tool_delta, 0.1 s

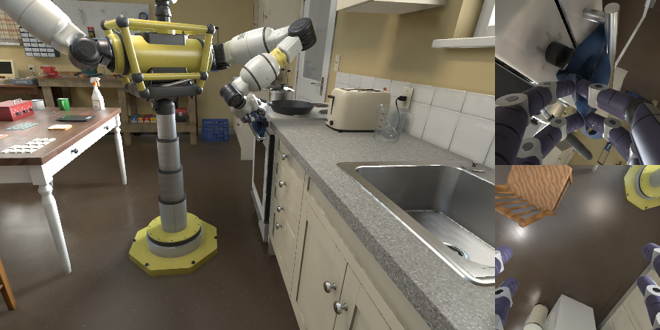R -866 -92 757, 0 100 0, 79 0 61, 202, tips 29 -117 235, 29 116 235, -29 116 235, -29 -116 235. L 61 338 1647, 41 43 80, -84 52 14, 0, tips 29 9 234, 29 -15 235, -29 0 230, -29 25 232. Camera 1246, 1 38 93, 100 -3 0

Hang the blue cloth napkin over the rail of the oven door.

R500500500500500500500i500500500m500500500r500500500 L511526507497501501500t500482491i500529486m500517491r500481493
